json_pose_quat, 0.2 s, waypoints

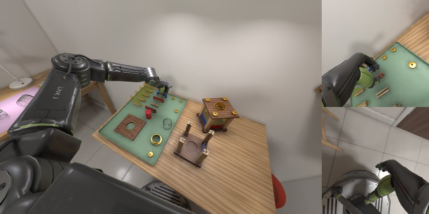R -63 -311 445, 37 52 -77, -38 -67 -64, 96, tips 15 -12 123, 21 106 124, 4 106 125, -13 107 122, -28 104 102. L 614 185 939, -1 0 -100, -97 25 1, 20, tips 15 -29 124, 24 -64 125, 6 -65 125, -10 -40 66, -21 -39 60. Base. Head 19 48. Camera 95 26 1424, 63 22 -74, 32 -95 0
{"right": {"position": [-0.063, -0.311, 0.445], "rotation": [0.320, -0.907, 0.249, -0.118], "gripper": 0.096, "thumb": [0.015, -0.012, 0.123], "index": [0.021, 0.106, 0.124], "middle": [0.004, 0.106, 0.125], "ring": [-0.013, 0.107, 0.122], "little": [-0.028, 0.104, 0.102]}, "left": {"position": [0.614, 0.185, 0.939], "rotation": [0.003, 0.614, -0.789, -0.002], "gripper": 0.020, "thumb": [0.015, -0.029, 0.124], "index": [0.024, -0.064, 0.125], "middle": [0.006, -0.065, 0.125], "ring": [-0.010, -0.040, 0.066], "little": [-0.021, -0.039, 0.060]}, "base": [0.000, 0.000, 0.000], "head": [0.329, 0.837]}

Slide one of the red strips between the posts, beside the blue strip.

{"right": {"position": [-0.063, -0.312, 0.445], "rotation": [0.320, -0.907, 0.248, -0.118]}, "left": {"position": [0.625, 0.211, 0.929], "rotation": [0.003, 0.645, -0.764, -0.002], "index": [0.023, -0.065, 0.125], "little": [-0.022, -0.039, 0.059]}}
